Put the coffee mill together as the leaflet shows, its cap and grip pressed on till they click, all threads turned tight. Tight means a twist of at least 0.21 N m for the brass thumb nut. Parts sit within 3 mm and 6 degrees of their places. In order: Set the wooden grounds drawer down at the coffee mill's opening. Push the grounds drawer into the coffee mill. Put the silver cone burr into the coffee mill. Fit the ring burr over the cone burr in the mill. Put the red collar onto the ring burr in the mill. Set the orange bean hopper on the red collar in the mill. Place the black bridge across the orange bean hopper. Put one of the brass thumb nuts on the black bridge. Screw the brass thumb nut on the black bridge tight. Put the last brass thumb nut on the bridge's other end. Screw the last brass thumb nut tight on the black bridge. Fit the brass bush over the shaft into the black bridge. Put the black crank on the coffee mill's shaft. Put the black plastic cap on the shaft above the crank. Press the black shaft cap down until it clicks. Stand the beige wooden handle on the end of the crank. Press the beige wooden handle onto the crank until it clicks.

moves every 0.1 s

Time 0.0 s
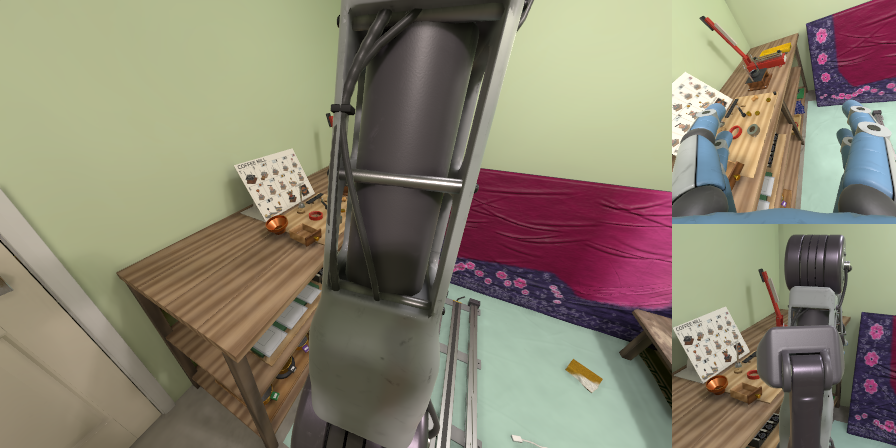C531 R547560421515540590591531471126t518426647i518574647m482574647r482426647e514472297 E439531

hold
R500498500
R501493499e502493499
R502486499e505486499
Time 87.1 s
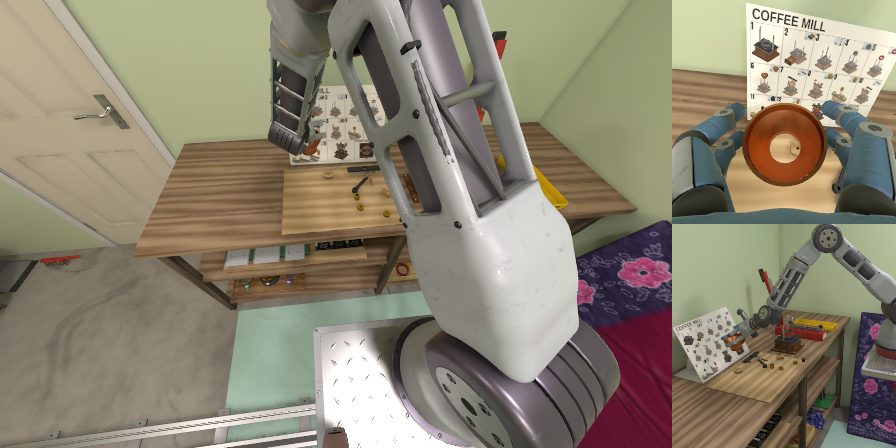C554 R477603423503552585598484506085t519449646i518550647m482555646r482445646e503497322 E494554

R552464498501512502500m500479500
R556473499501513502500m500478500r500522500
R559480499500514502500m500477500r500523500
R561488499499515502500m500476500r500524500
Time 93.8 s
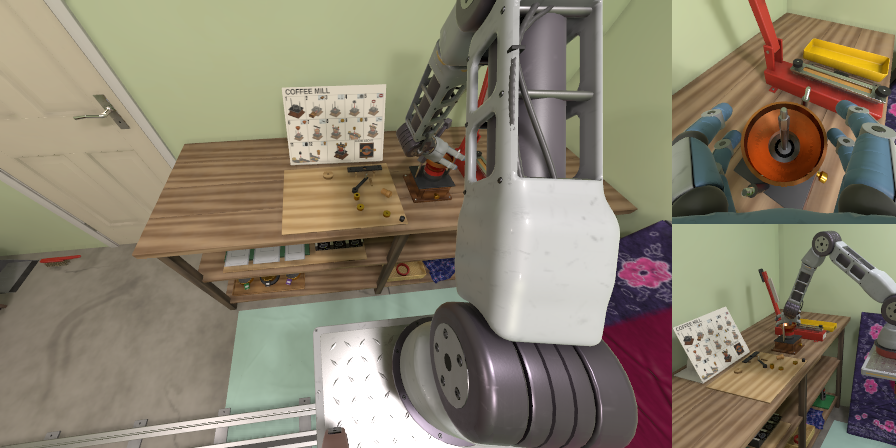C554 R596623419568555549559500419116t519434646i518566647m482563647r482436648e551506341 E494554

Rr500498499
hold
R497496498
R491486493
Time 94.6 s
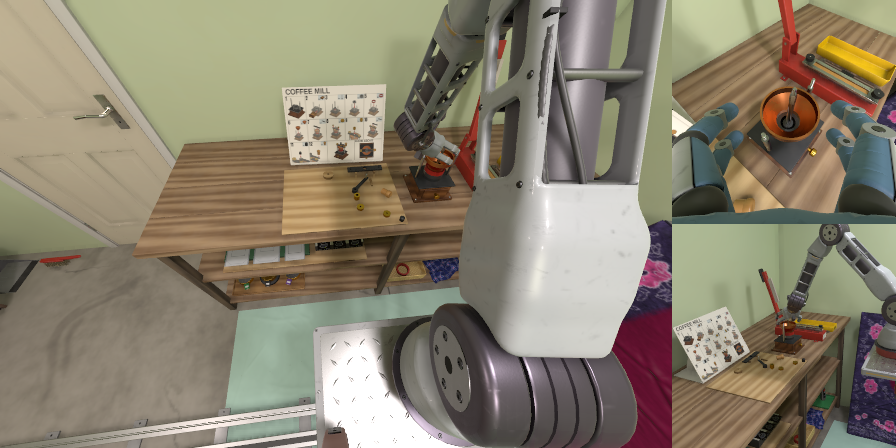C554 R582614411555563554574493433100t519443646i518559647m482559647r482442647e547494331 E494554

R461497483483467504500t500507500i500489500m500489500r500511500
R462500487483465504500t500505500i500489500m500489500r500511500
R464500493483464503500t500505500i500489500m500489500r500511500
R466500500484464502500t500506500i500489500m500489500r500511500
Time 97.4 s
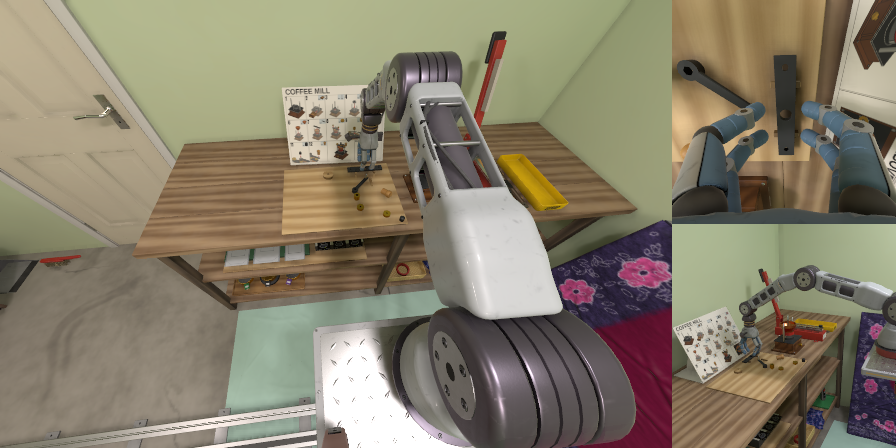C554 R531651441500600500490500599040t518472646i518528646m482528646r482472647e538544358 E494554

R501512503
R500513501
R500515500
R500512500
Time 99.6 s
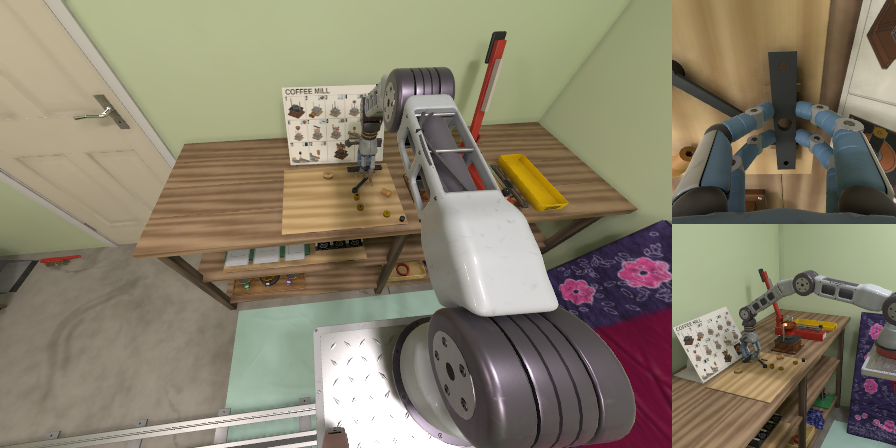C554 R531658442500600500490500600020t518483646i518519646m482520646r482483646e538550359 E494554

hold
hold
R500486500
R501471500
R507454498
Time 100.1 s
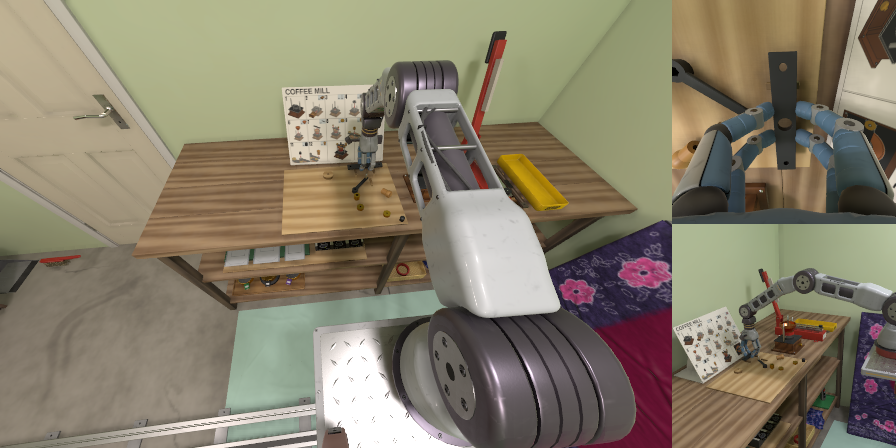C554 R531655442500600500490500600020t518483646i518519647m482520646r482483646e538546358 E494554

R514446495
R520439492
R523438491
R524438491
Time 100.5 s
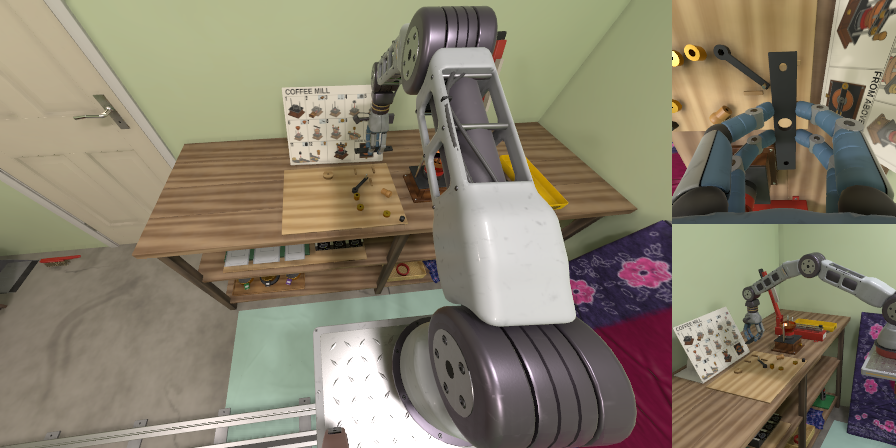C554 R539629439500600500490500600020t518483646i518519647m482520646r482483646e542527353 E494554

R525439491
R528442489
R535448487500500500500
R545462483
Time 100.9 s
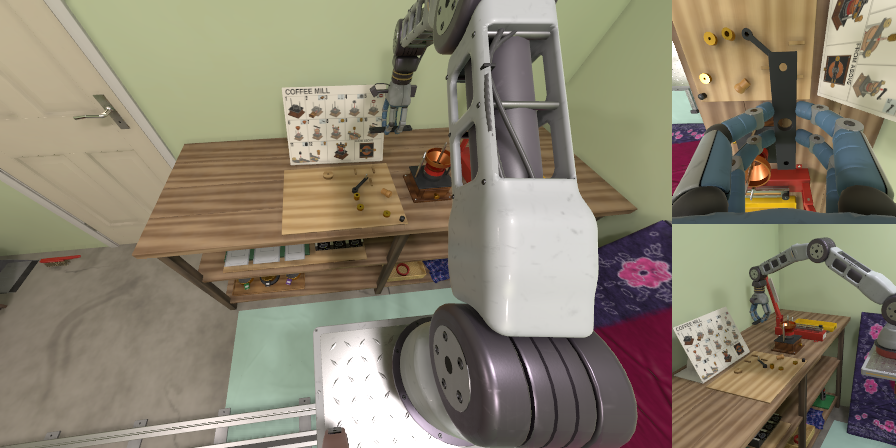C554 R549608435500600500490500600020t518483646i518519647m482520646r482483646e548512345 E494554

R554478480
R560493478
R560502477
R558509478
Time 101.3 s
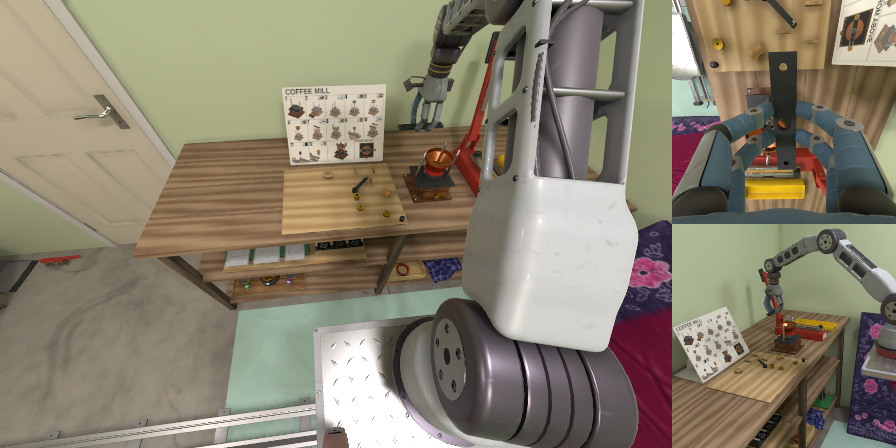C554 R574601425500600501490499600020t518483646i518519647m482520646r482483646e560504338 E494554

R553512479
R544512483
R533510487
R518505493
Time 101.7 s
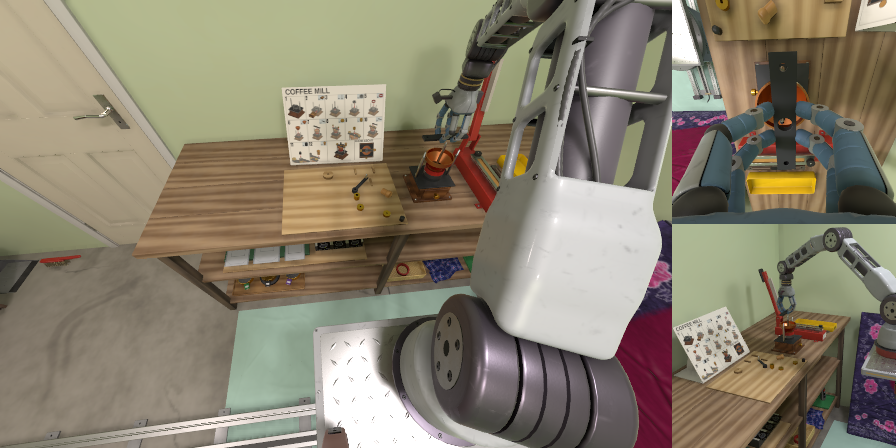C554 R593605418500600501490499600020t518483646i518519647m482520646r482483646e569503335 E494554

hold
R500499500
hold
hold
R499501501
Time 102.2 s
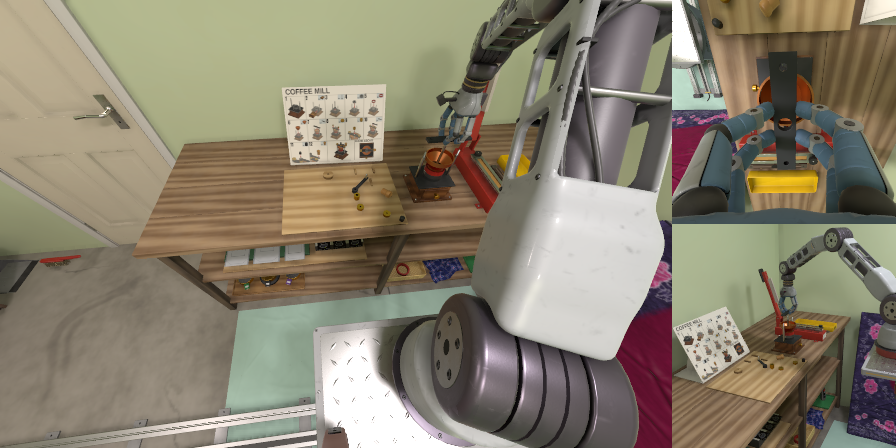C554 R595606417500600500490500600020t518483646i518519647m482520646r482483646e570503335 E494554

R499503502
R499504501499501501500
R500505500
R500505500500500500500
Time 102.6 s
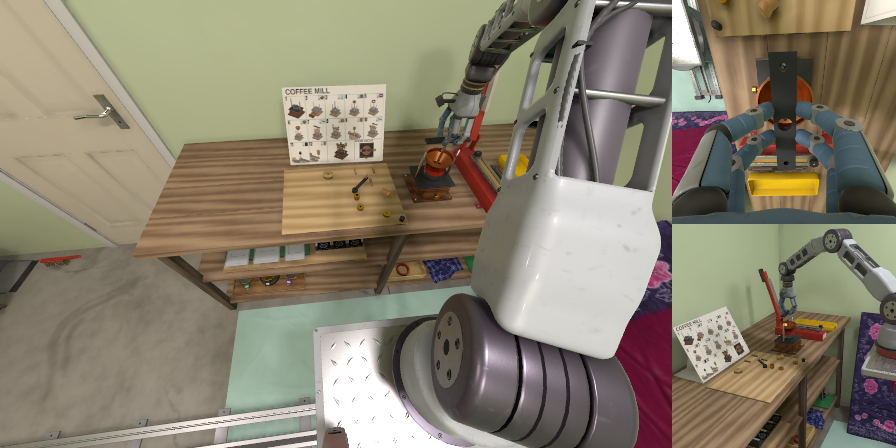C554 R594608418499600499491501600020t518483646i518519647m482520646r482483646e570505336 E494554

R500505500
R500505500
R500506500
R500506500
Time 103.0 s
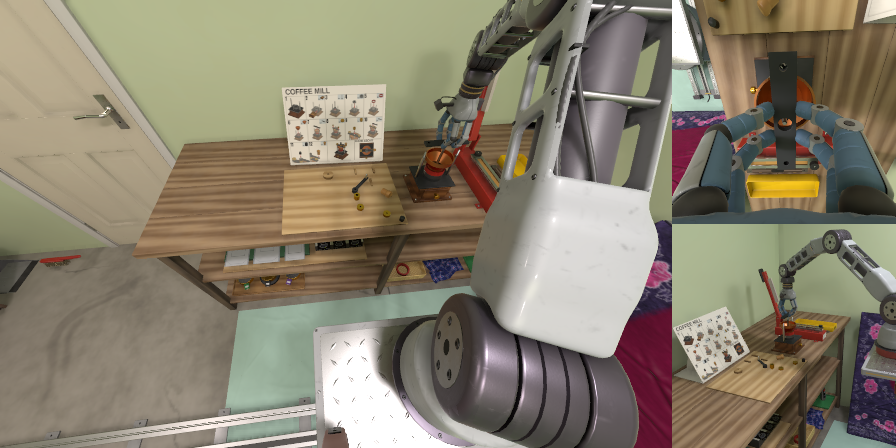C554 R594610418499600500491500600020t518483646i518519647m482520646r482483646e571506337 E494554

R500505500
R500505500
R500505500
R500506500
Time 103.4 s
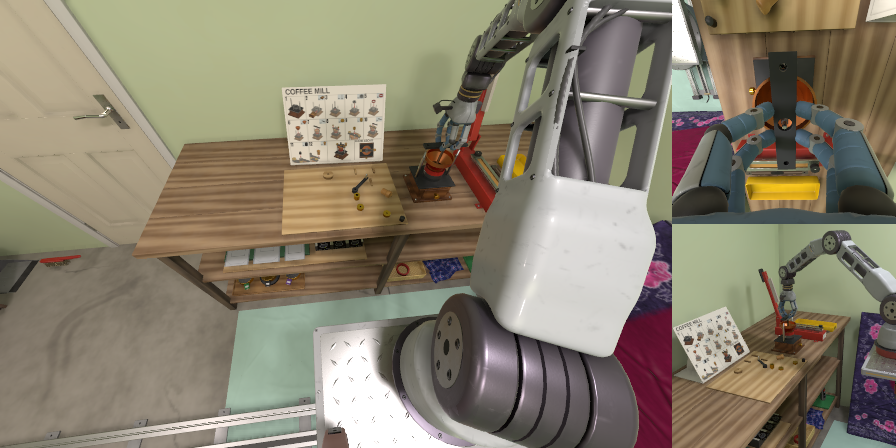C554 R594612418500600500491500600020t518483646i518519647m482520646r482483646e571507338 E494554

R500506500
R500506499
R500505500
R500505500
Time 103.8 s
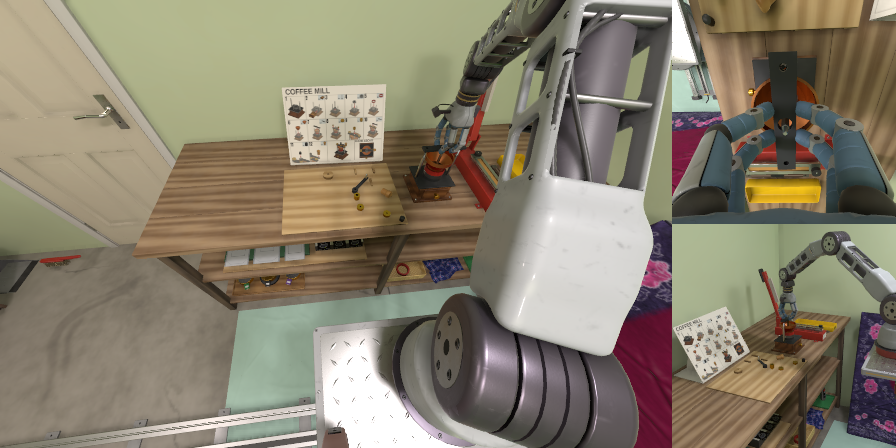C554 R594615418499600500491500600020t518483646i518519647m482520646r482483646e571508338 E494554

R500505500
R500505500
R500505500
R500505500
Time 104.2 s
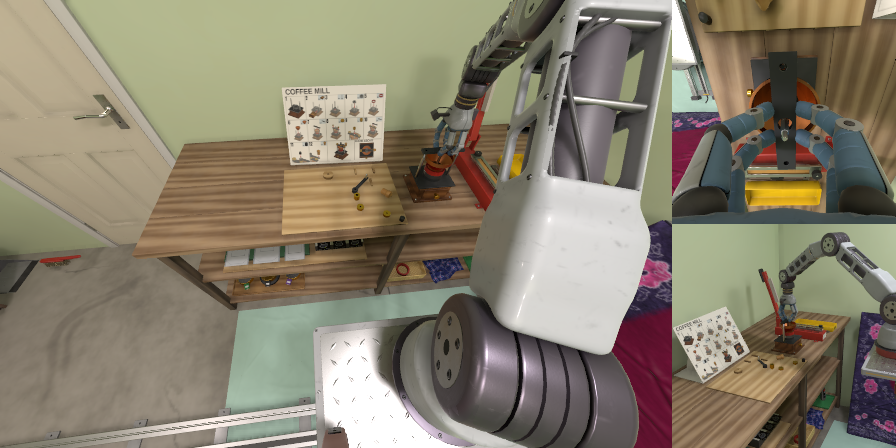C554 R594618418499600500491500600020t518483646i518519647m482520646r482483646e571509339 E494554

R500505500
R500506500
R500506500
R500506500
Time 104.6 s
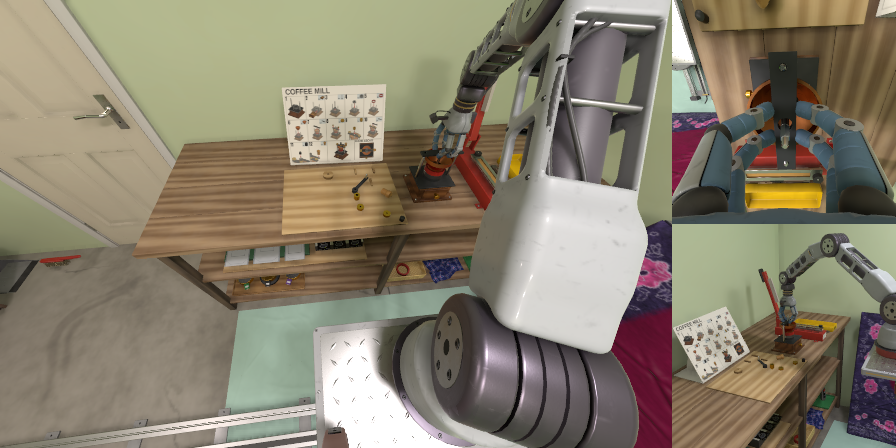C554 R594620418500600500491500600020t518483646i518519647m482520646r482483646e571510340 E494554

R500505500
R500505500
R500505500
R500505500
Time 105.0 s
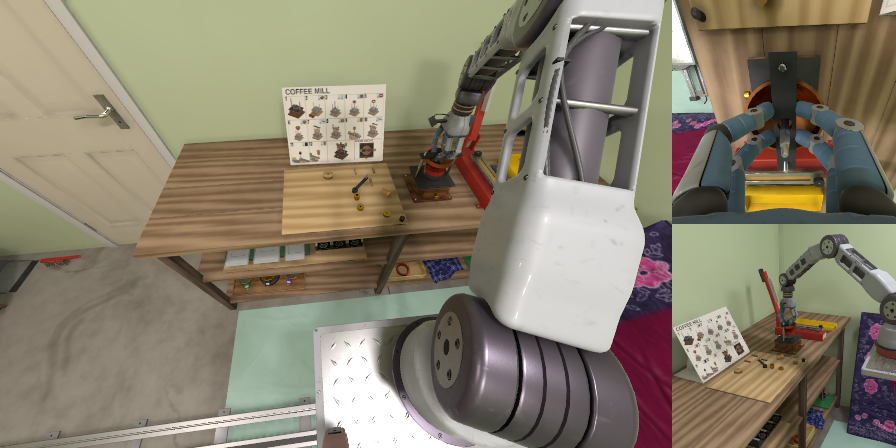C554 R594623418499600500491500600020t518483646i518519646m482520646r482483646e572511341 E494554

R500499500
hold
hold
R500500500
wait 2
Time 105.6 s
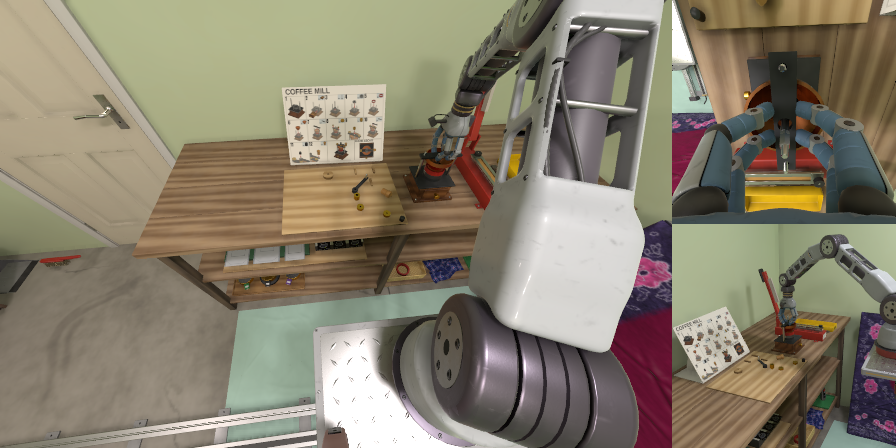C554 R594623418500600500491500600020t518483646i518519646m482520646r482483646e572511341 E494554

Rt500514495r500520492
Rt500507498i500488496m500489497r500510497
Rt500500499i500500501m500500501r500501500
Rt500500499i500501500m500501500r500500499
Rt500500499r500500499
Rt500499500i500501499m500500499r500500499
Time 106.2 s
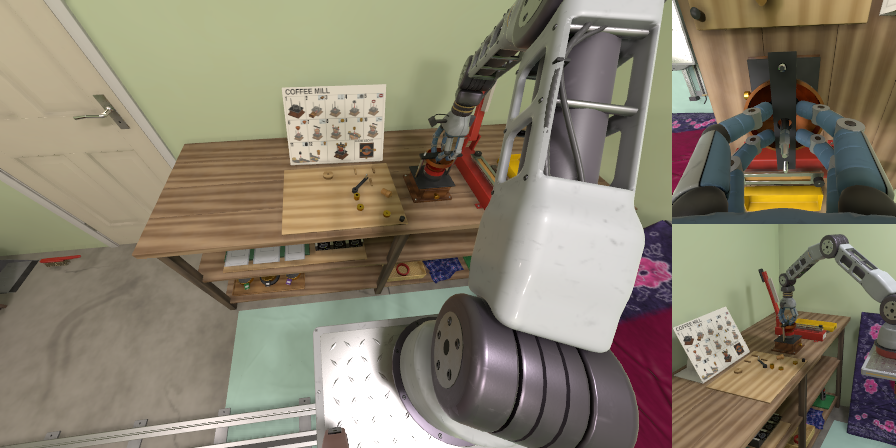C554 R594622418500600500491500600025t518481646i518521647m482521646r482481646e572511340 E494554

Rm500501500r500499500
Rt500495500i500505500m500505500r500494500
Rt500495500m500506500r500493500
Ri500503500m500504500r500495500
Rm500501500
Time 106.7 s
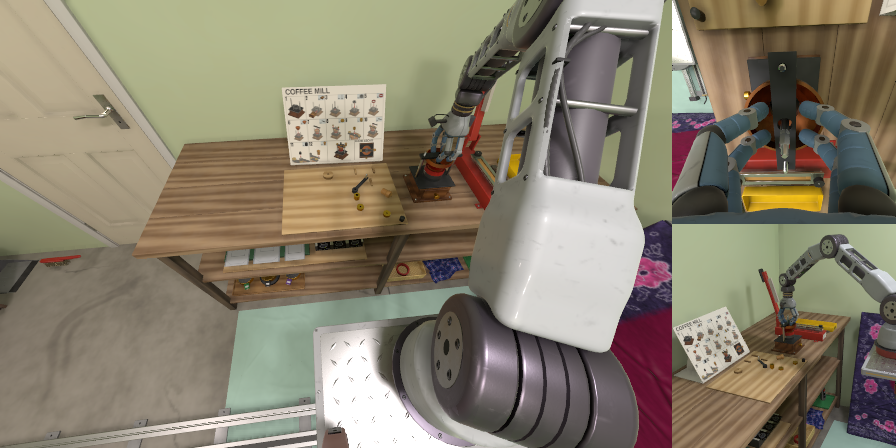C554 R594622418500600500491500600033t518476646i518525647m482526646r482476646e572511340 E494554

Rm500499500
Rt500499500
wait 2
R500487500
R499472499500499500500t500501500i500498500m500499500r500501500
R491459496500494500500t500504500i500495500m500496500r500504500
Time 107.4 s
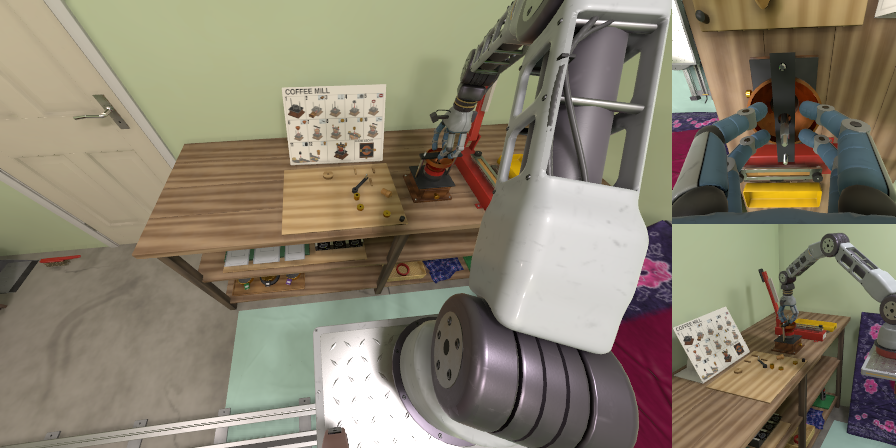C554 R594617418500600500490500600034t518475646i518525647m482525646r482475646e571508339 E494554

R480458492500487500500
R462465485500477500500t500504500m500496500r500504500
R449477479500468500500i500496499m500496499r500504499
R441487476499463500500t500507498i500488496m500489497r500511497
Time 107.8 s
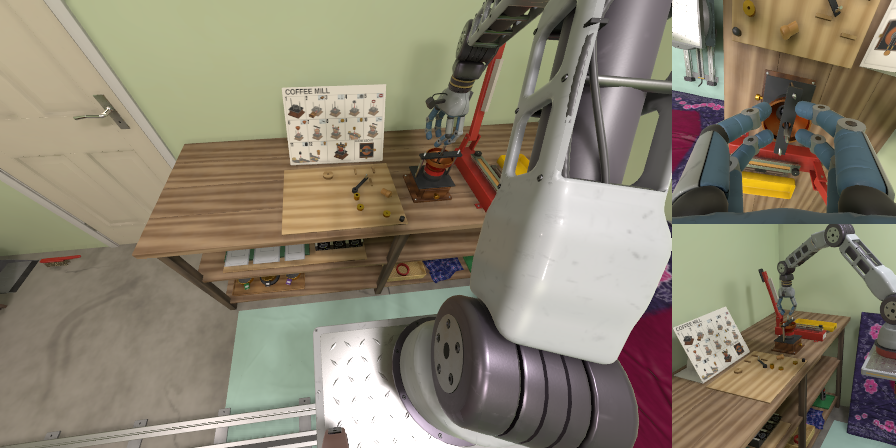C554 R580603412500600500461500592025t518479646i518520646m482521646r482479646e563496331 E494554

R440491475499461501500t500499500i500499500m500500501r500500501
R439497475500461501500t500505499i500494499m500494499r500506499
R440503475500462501500t500498501i500506502m500504501r500496501
R444516476500464500500m500503501r500497501
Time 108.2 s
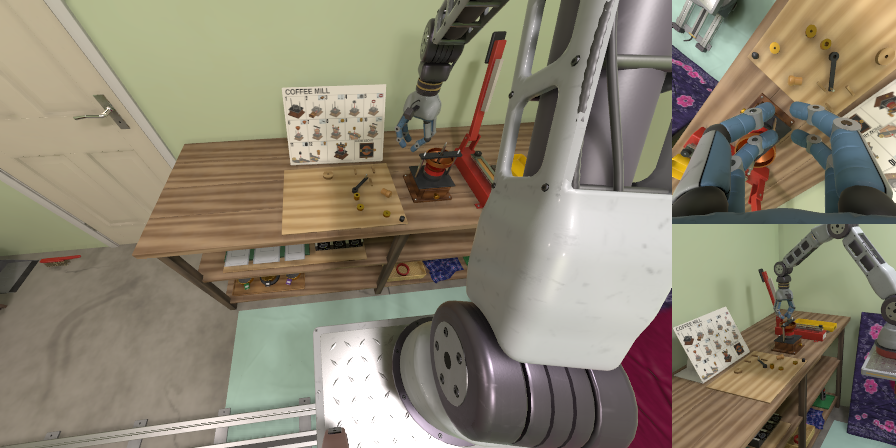C554 R555601402500600500418500558015t518483645i518515645m482516645r482484645e550487323 E494554

R449530479499468500500t500497501
R459544483499474501500
R467554487500479501500r500499500
R473559488500483501500
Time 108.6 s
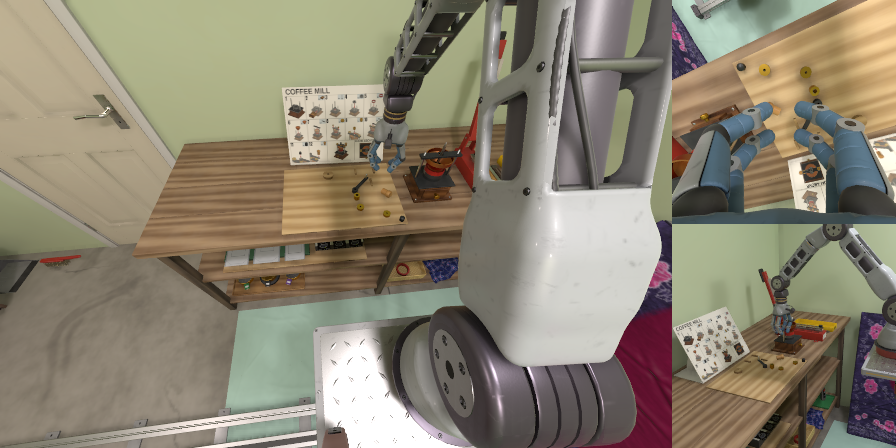C554 R537618395500600500402500522023t518480646i518520646m482520647r482481647e541490327 E494554

R474559489500484500500
R476559490500484500500
R477556490500485501500
R481546491500488501500
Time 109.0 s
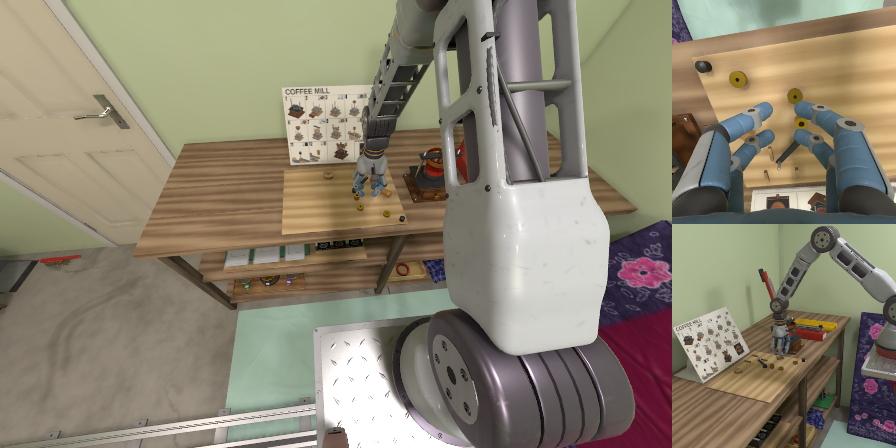C554 R527642390500600499400500499023t518480646i518520646m482520647r482480646e534502338 E494554

R486533494501491500500
R492518497501495500500
hold
hold
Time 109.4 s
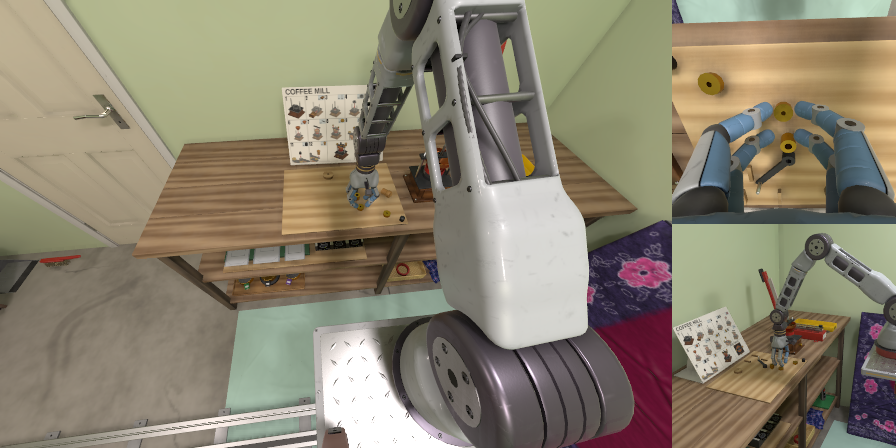C554 R523652389500600500400500490023t518480646i518520646m482520647r482480646e531508341 E494554

hold
R501507500
R501514500
R501519500
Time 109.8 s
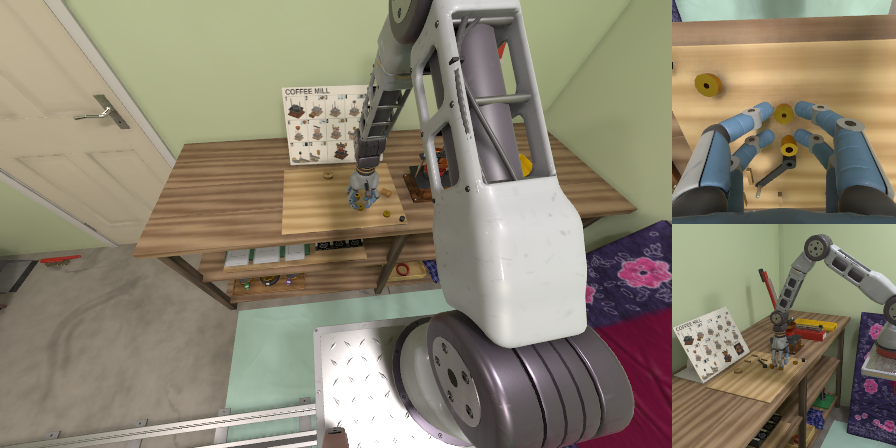C554 R523654389500600500400500491023t518480646i518520646m482520647r482480646e531510343 E494554

R500517500500501500500
R500511500
hold
hold
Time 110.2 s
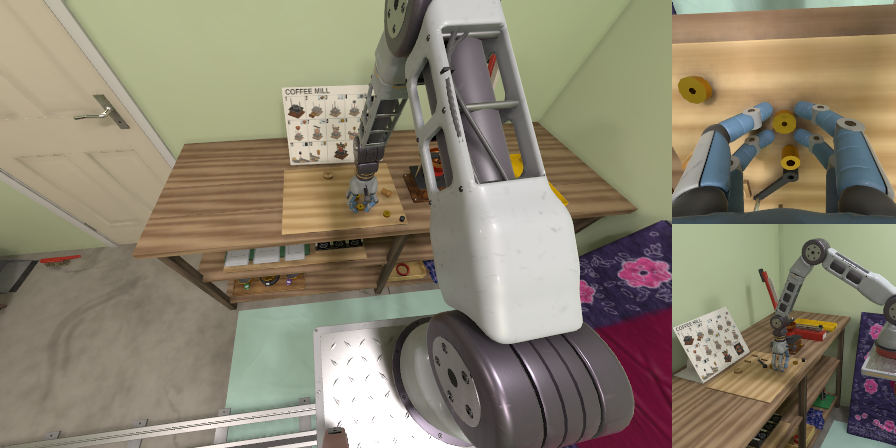C554 R523659389500600500400500491023t518480646i518520646m482520647r482480646e531513345 E494554

Rt500501500i500499500m500498500r500501500
Rt500504500i500495500m500495500r500505500
hold
Rt500504500i500495500m500495500r500505500
Rt500504500i500495500m500495500r500505500
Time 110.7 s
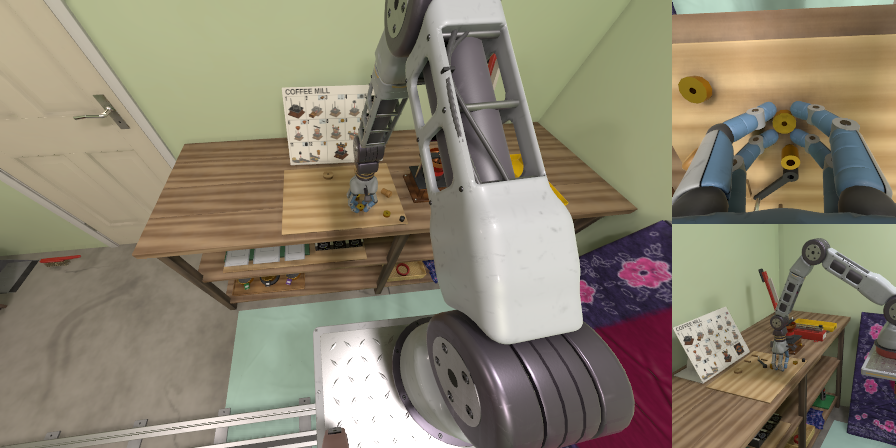C554 R523659389500600500400500491014t518485646i518515647m482514647r482485647e531513345 E494554

Rt500504500i500495500m500495500r500505500
Rt500504500i500495500m500495500r500505500
Rt500504500i500495500m500495500r500505500
Rt500504500i500495500m500495500r500505500
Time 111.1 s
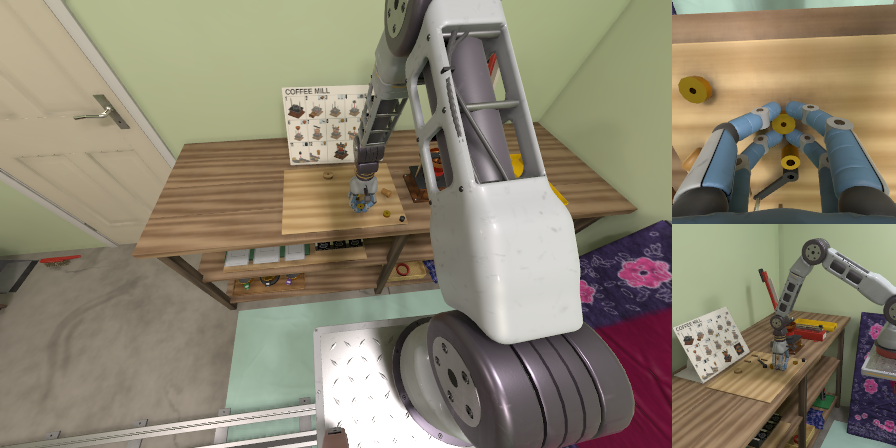C554 R523659389500600500400500491004t518490647i518510647m482509647r482491647e531513345 E494554

Rt500500501i500494500m500495500r500505500
Rt500503499i500495498m500495498r500505498
Rt500510495i500486493m500486493r500514493
Rt500516491i500479487m500478487r500522487
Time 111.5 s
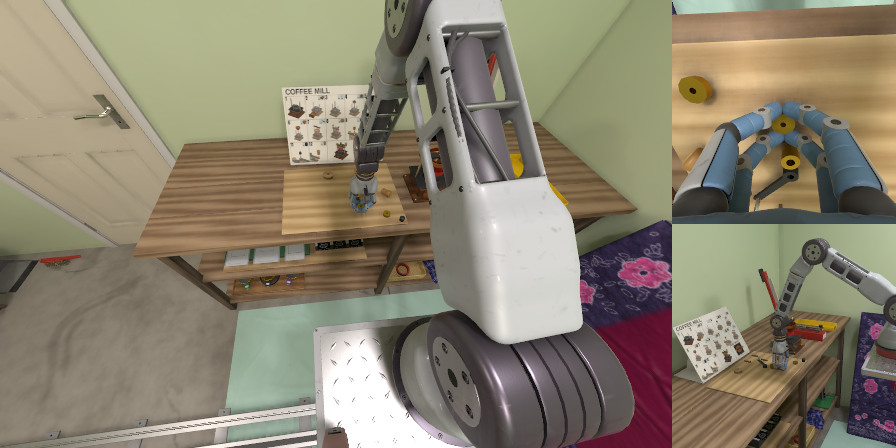C554 R523659389500600500400500491000t519492646i518506646m482506646r482493646e531513345 E494554

Rt500513493i500481489m500480489r500520489
Rt499512494i500482490m500480489r500520489
Rt499509496r500520490
hold
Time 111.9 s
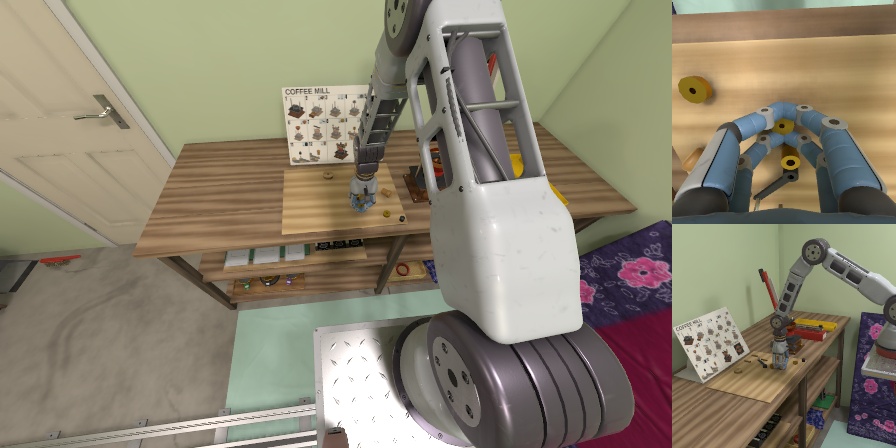C554 R523659389500600500400500491000t519496644i518502644m482505646r482494646e531513345 E494554

Ri500485492
Rt499510495r500521489
R500498500i500484492m500480489
R500487500
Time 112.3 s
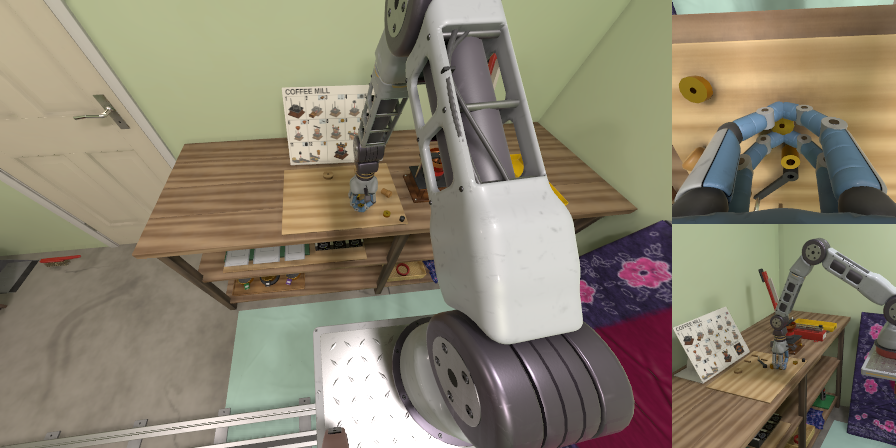C554 R523658389500600500400500491000t519496644i518502644m482505646r482494646e531513345 E494554

R502474501500498500500
R514464508500491500500i500484491
R527460518500484500500t499511494i500483490m500479488r500522488
R539461525500477501500t499512494i500481489m500477487r500523487
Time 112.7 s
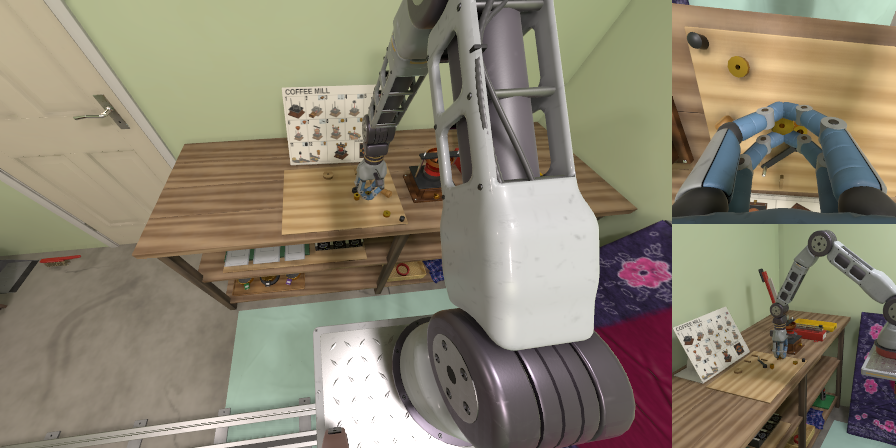C554 R531644393500600500403500476000t519496644i518502644m482505646r482494646e535505340 E494554

R543463527500473501500
R546465528500472500500
R546465529500472499500
R547466529500472500500
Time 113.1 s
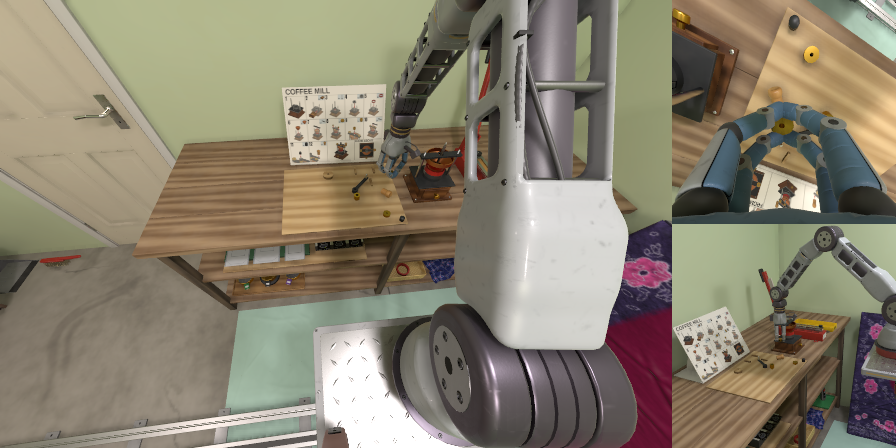C554 R547631404500600500417500444000t519496645i518502644m482504646r482494646e547501337 E494554

R546466529500472500500r500524487
R544466528500473500500
R540469526500474500500
R534475521500479500500
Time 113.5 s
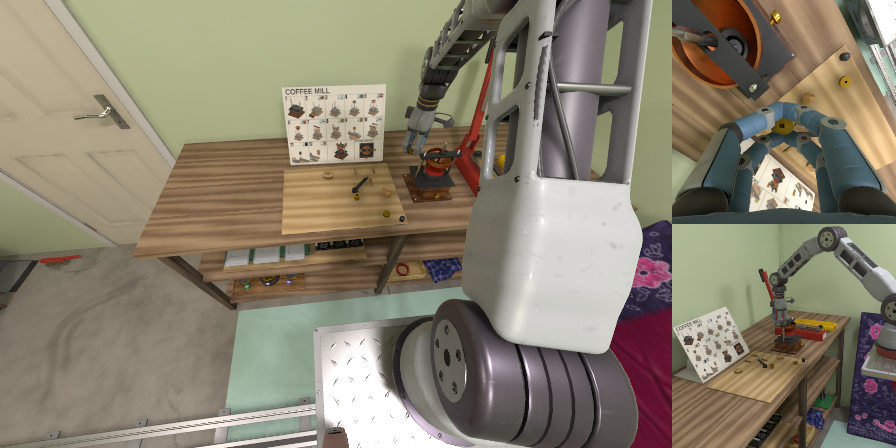C554 R567615416499600500448499415000t519496645i518502644m482505646r482494646e556502337 E494554

R526481516500484500500
R515489509500491500500
hold
hold
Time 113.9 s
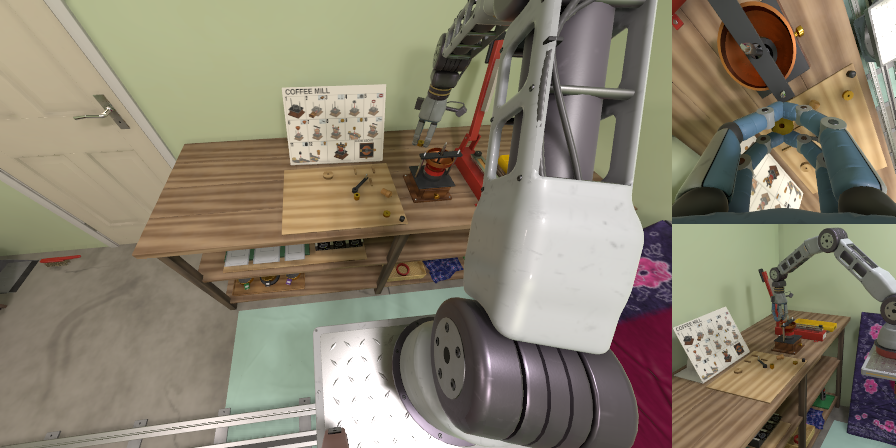C554 R573611419499600500458499409000t519496645i518502644m482505646r482494646e560503338 E494554

R499500500501500499500
hold
R500500500500500500500
hold
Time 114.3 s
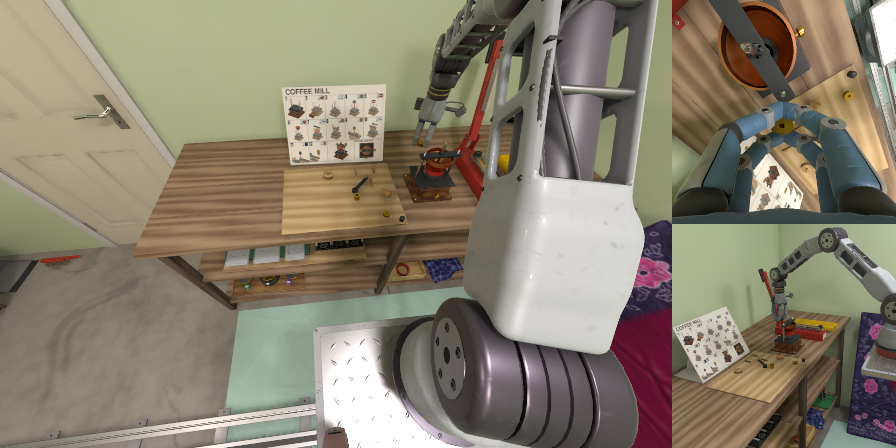C554 R573612419500600500458500409000t519496645i518502644m482505646r482494646e559503338 E494554

hold
R505502497
R511504495
R514505493
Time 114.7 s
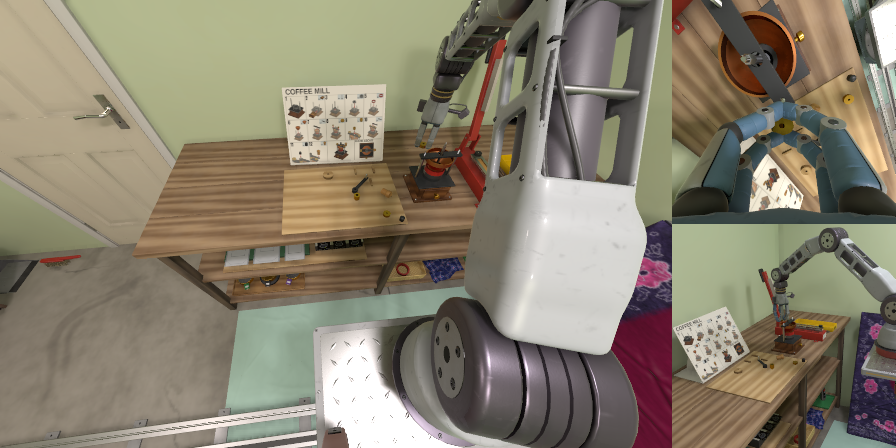C554 R576613418500600500458500409000t519496645i518502644m482505646r482494646e561503337 E494554

R513505494
R508504496
hold
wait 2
R500501500
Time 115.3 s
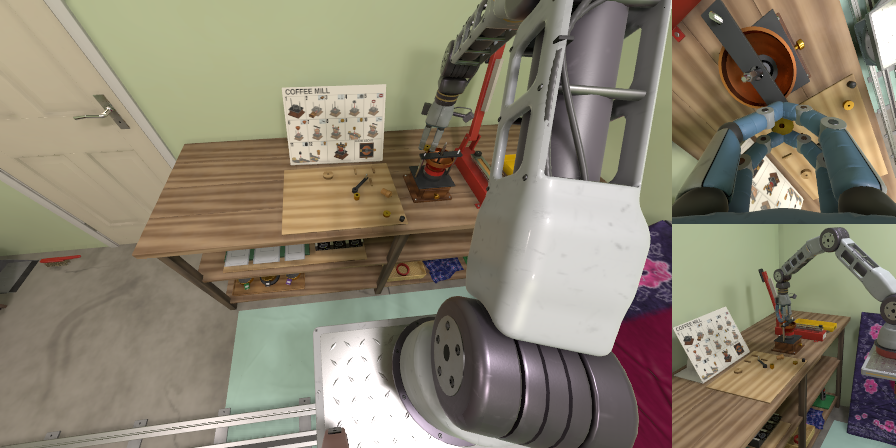C554 R578614416500600500458500409000t519496645i518502644m482505646r482494646e563503337 E494554

R500503500
R500505500
R500506500
R500506499
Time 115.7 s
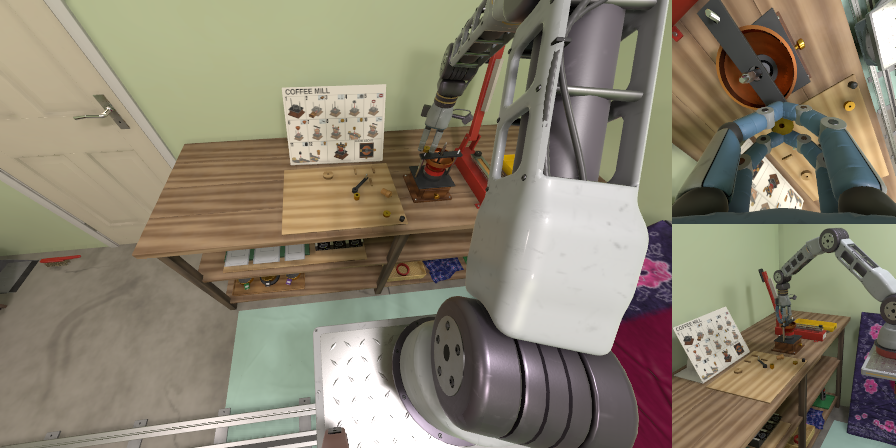C554 R578616416500600500458500409000t519496645i518502644m482505646r482494646e563504338 E494554

R501506499
R501506500
R500507500t499510495i500485492m500481490r500520490
R500506500
